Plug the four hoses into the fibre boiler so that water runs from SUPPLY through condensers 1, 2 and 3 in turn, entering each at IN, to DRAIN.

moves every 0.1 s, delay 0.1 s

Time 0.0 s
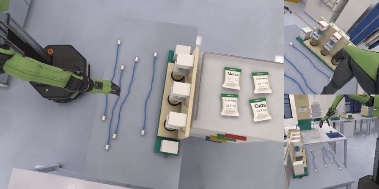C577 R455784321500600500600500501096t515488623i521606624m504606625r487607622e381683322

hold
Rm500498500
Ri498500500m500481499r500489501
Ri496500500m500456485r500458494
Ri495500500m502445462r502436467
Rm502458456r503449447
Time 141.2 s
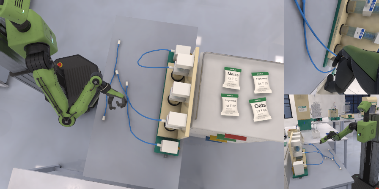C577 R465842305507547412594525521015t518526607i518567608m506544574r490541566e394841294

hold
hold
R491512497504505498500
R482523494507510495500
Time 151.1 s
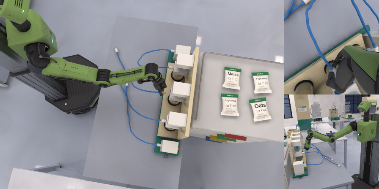C577 R528841328538559428508575565003t517534606i518559608m506545562r490543556e446821346

hold
hold
hold
hold
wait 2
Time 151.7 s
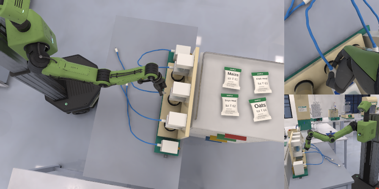C577 R528841328538559428508575565003t518534606i518559607m506545562r490543556e446821346

hold
hold
hold
hold
hold
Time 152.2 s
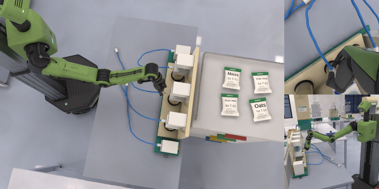C577 R528841327538559428508575565003t518534606i518559607m506545562r490543556e446821346

hold
hold
hold
hold
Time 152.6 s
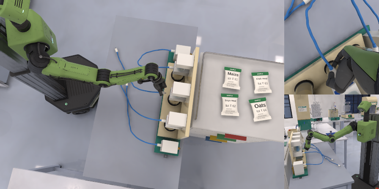C577 R528841327538559428508575565003t518534606i518559607m506545562r490543556e446821346

hold
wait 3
R506500499501500501500
R511501498502500501500
R512500499502500501500t500510496i502488492
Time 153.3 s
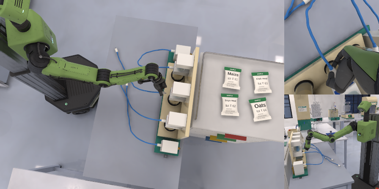C577 R529842327537559428508575566003t518534606i518559607m506545562r490543556e447820346

R511500499i502489493
R509499499502500500500t501511495i503487491
R507499500501500499500t500509497i502489493
R505499501498497497500
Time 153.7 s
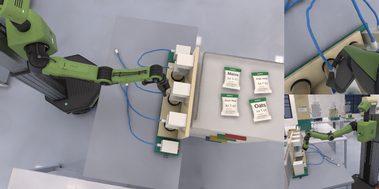C577 R533842326536561430507573568003t518534606i518559607m506545562r490543556e449813347

R504499500496493495500t500511495i503487492
R504499501495492493500t500514494i503485491
R503498501495492493500t501516492i504483489
Rt500519490i504482487
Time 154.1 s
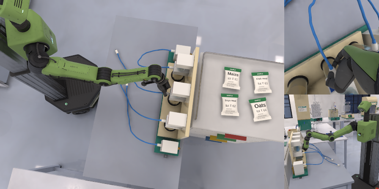C577 R535842327545556430507576565003t519534606i518559607m506545562r490543556e448818346

R503498500499498498500t500521488i504480485
Ri505479485
hold
hold
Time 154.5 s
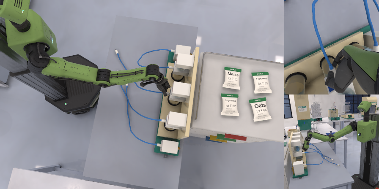C577 R535842327549552431507578563003t519534606i519559607m506545562r490543556e446821346

R504496500501499504500
R505495499501498508500
R506495500501498506500
R508497499501499501500
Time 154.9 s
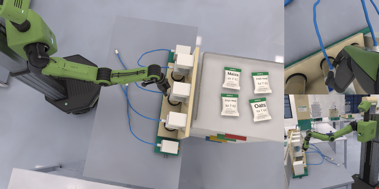C577 R535841327547556432501577564003t520534606i518559607m506545562r490543556e448816347

hold
hold
hold
Rt500522486i505480487
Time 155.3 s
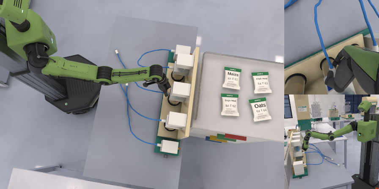C577 R536841327546557432499577564003t521535606i518559607m506545562r490543556e449813347

R505497498
hold
hold
R506496497500497502500
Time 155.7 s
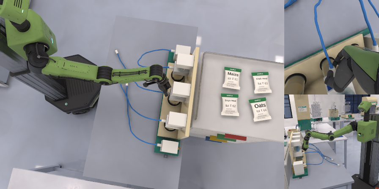C577 R536841327546557432499577564002t522535605i518559607m506545562r490543556e449813347

R507496497500495504500
R507496497
R507497498501499500500
R507497498
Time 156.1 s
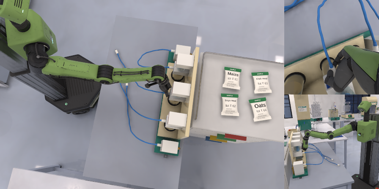C577 R537841326547560435492576564002t522536605i518560607m506545562r490543556e451809347

hold
hold
R504498500
R501499500499500499500
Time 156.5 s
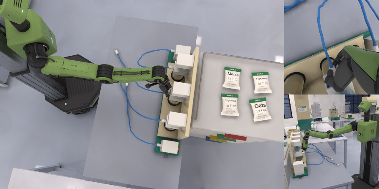C577 R537841326547560435492576564001t523537605i518560607m506545562r490543556e451807347

R498499501
R496500501499500500500
hold
hold
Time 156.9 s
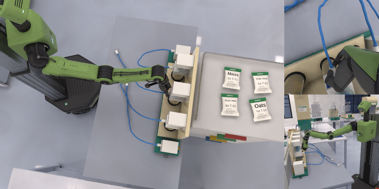C577 R537841326547559434492577563001t522536605i518560607m506545562r490543556e450810347

R498499501
hold
Rt499516490i503483490
Rt500506497i501494497
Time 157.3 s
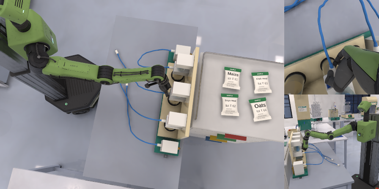C577 R537841326547559434492577563001t521536605i518560608m506545562r490543556e450810347

Rt500499500i500501500
R498500501t500498500i499502500
Rt500497500i499502499
Rt500496500i499503499
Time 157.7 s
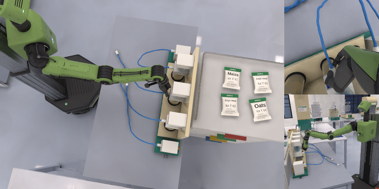C577 R536841326547559434492577563005t521534606i518562608m506545562r490543556e450811347

Rt498492500i499506499m500499505r500498504
Rt497494501i499505500m500498507r500499505
Ri500502500m500499508r500499505
Rt498499500m500500506r500499506
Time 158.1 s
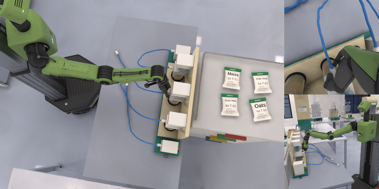C577 R536841326547559434492577563014t520527606i517568607m506544567r490542559e450811347

R499499501m500500505
R495495506t499500500r500499504
R490490511
R484487515
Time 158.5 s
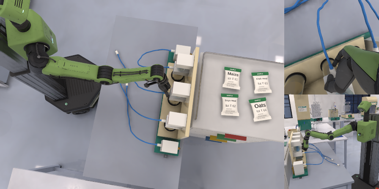C577 R535840327547559434492577563014t518526606i517567608m506543574r490540565e450812347

R478486513499501499500
R472484503498502496500
R468483490496504493500
R468489475494507490500
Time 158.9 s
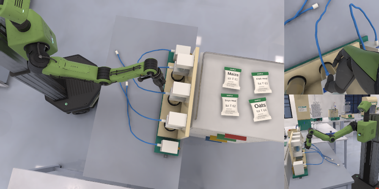C577 R527834332548556433495578562014t517526607i517567608m506543574r490540566e446821348

R469498463493509490500
R468505459492510492500
R467509459492511494500
R465510461491511495500
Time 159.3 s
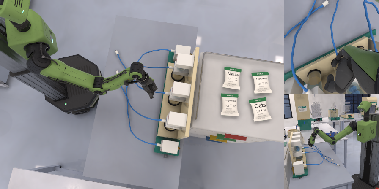C577 R513831319547542422513584553014t517526607i517567608m506543574r490540566e437834336

R464510462491510495500
R464510463490510496500
R464509463490510497500
R466509463490510498500
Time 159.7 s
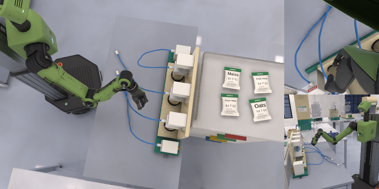C577 R498835303537528411527588539014t517526607i517567608m506543574r490540566e423842320

R468509461490512499500
R471508458491513500500
R475507456492515501500
R477505455493516501500
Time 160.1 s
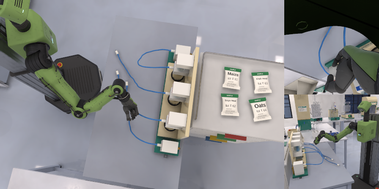C577 R483838286522514403534592521014t517526607i517567608m506543574r490540566e410840304

R480503458493515501500
R487501474496509501500
R495500491
hold
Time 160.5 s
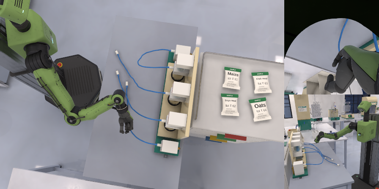C577 R474840269502505400535594505014t517526607i517567608m506543574r490540566e404835295

R500500501500500500500
R500500500
R500498500
R500494500e500494500
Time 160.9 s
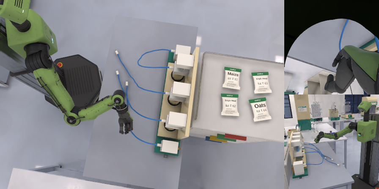C577 R474840269502505400535594505014t517526607i517567608m506543574r490540566e404835295

R500489501e500489500
R500485500e500484500
R500481500e500481500
R500477500e500478500
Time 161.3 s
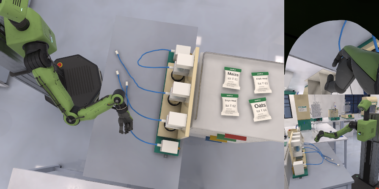C577 R474835269502505400535594505014t517526607i517567608m506543574r490540566e404830295

R500474501e501477500
R500472501e502476500
R499474500e501477500
R499477500e500478499
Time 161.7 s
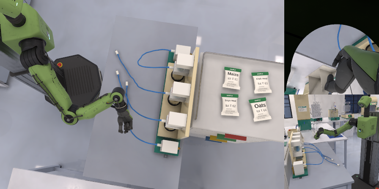C577 R474824269502505400535594505014t517526607i517567608m506543574r490540566e405820295

R500479500e500479500
R500479500e500479500
R500478500e500478500
R499477500e500478500
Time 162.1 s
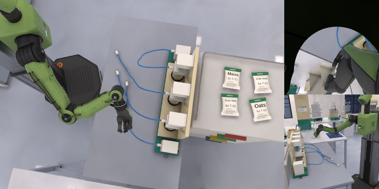C577 R474815269501505400535594505014t517526607i517567608m506543574r490540566e405811295

R499477500e500478500
R500477500e500478500
R500479500e500478500
R500479500e500478500
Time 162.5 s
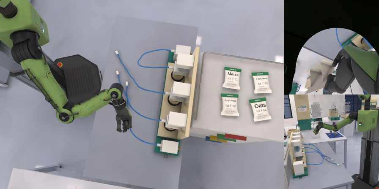C577 R474805269501504400535594505014t517526607i517567608m506543574r490540566e405801295

R499478500e500478500
R500477500e500478500
R500476500e501477500
R500476500e500478500
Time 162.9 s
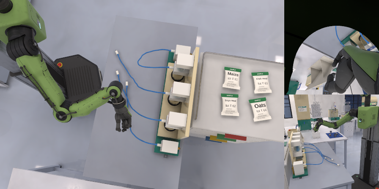C577 R474795269501504400535594505014t517526607i517567608m506543574r490540566e404791295

R499478500e500478500
R499478500e499478500
R500477500e500478500
R500476500e501478500
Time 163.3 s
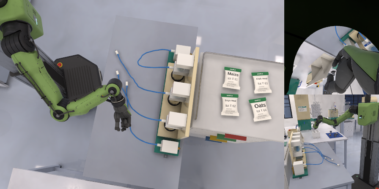C577 R474786269501504400535594505014t517526607i517567608m506543574r490540566e404781295

R500478500e500478500
R500478500e500478500
R499480500e499479500
R499483500e498480500
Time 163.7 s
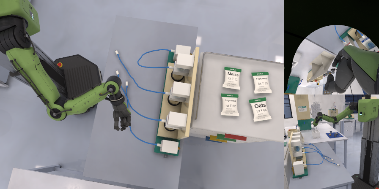C577 R474776269501504400535594505014t517526607i517567608m506543574r490540566e405772295

R500487501e498484500
R500491501e499490500
R500496500
hold
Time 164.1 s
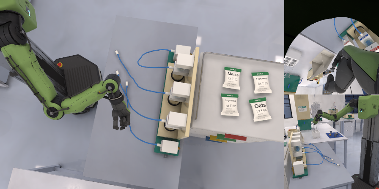C577 R474770269502505400535594505014t517526607i517567608m506543574r490540566e404765295

hold
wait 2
R500499501 B500500501
B499500508
B497500519
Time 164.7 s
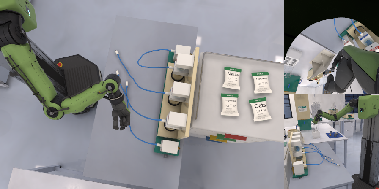C577 R474770269502505400535594505014t517526607i517567608m506543574r490540566e404765295

R501499501 B495500531
R500499502 B493500542
R500499502 B492500552
B490499560
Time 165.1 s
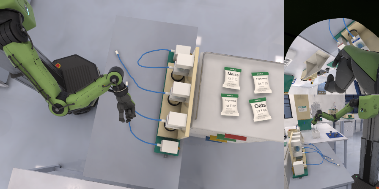C577 R483770280510505401534594508014t517526607i517567608m506543574r490540566e410765300

R500499501500499500500 B489499567
R500499501 B489499572
B488499576
B487499579
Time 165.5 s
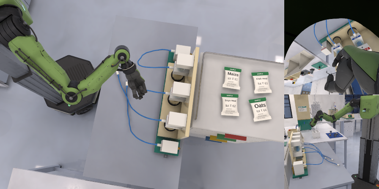C577 R498770308530505405532594515014t517526607i517567608m506543574r490540566e423765314

B487499580
B488499579
B488499576
B489499571
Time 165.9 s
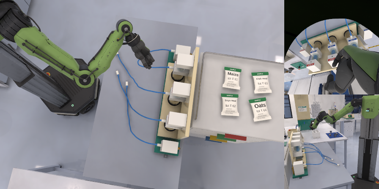C577 R509770346552505415527594522014t517526607i517567608m506543574r490540566e435765333

B490499565
B491499558
R500500500500500500500 B492499549
B494499539
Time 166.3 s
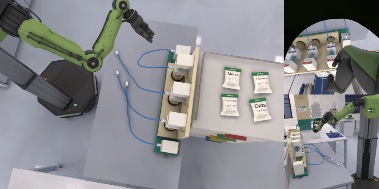C577 R511770379568505426523594527014t517526607i517567608m506543574r490540566e440765352

R500500499 B495500528
B497500518
R500500499500501500500 B500500507
R500500499 B508500501
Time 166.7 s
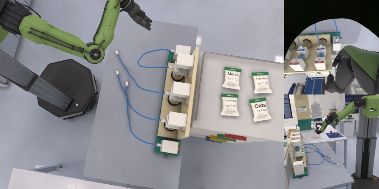C577 R509770393574505433520594529014t517526607i517567608m506543574r490540566e442765360

R501500500500500500500 B520500499
B534500500
R502502505 B545500501
B554500501
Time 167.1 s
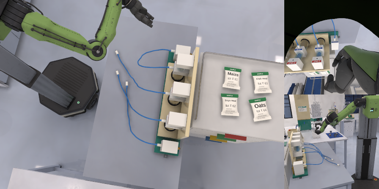C577 R513769398574505432521593529014t517526607i517567608m506543574r490540566e446765367

B560500501
B563500500
B563500500
B561500500
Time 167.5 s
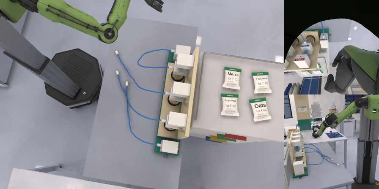C577 R526770421574505432520594529014t517526607i517567608m506543574r490540566e458765388

B555500499
B545500499
B534500500
B521500500
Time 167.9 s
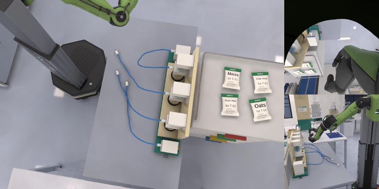C577 R539770442573505432520594528014t517526607i517567608m506543574r490540566e470765408

hold
hold
hold
hold
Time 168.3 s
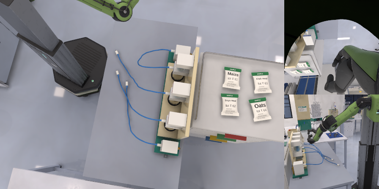C577 R541770446573505432520594528014t517526607i517567608m506543574r490540566e473765413

hold
R502504502501500499500
R504519502507501496500
R507535502513502493500
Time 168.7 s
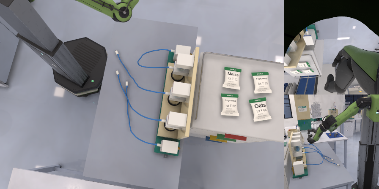C577 R541770446573505432521593529014t517526607i517567608m506543574r490540566e473765412

R507544502516502492500
R506546503518501493500
R504547503518501494500
R502547501519501496500
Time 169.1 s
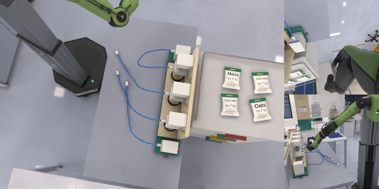C577 R544788446572512432531582548014t517526607i517567608m506543574r490540566e469768407

R498546501519501497500
R496546500519502498500
R494545498519502500500
R492544496519502501500
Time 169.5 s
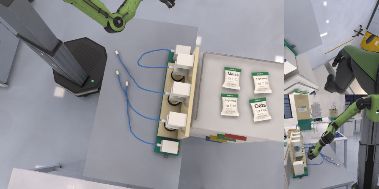C577 R544808446571527435537564567014t517526607i517567607m506543574r490540566e464771401

R489543495519502502500
R487542494519503503500
R485540492519503504500
R483538491519503505500
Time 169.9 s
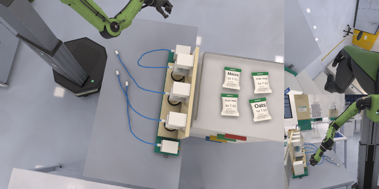C577 R540827444568546443539544581014t517526607i517567607m506543574r490540566e459773395

R482536490518504506500
R480534489517504507500
R479532488517504507500
R477530487517504508500
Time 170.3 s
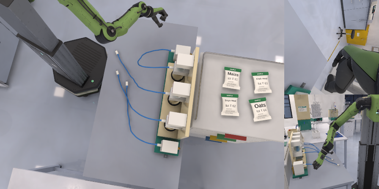C577 R532843440560565454541524588014t517526607i517567608m506543574r490540566e454773388

R476528486516505509500
R475526485516506510500
R474524484515506510500
R473521483515506510500
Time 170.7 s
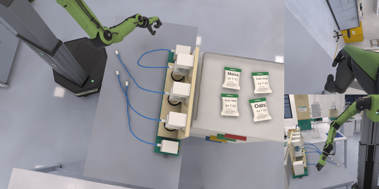C577 R522856435548582468546508589014t517526607i517567608m506543574r490540566e449772382

R473519483514506511500
R472517482514506511500
R471514482514506512500
R471512481513507512500
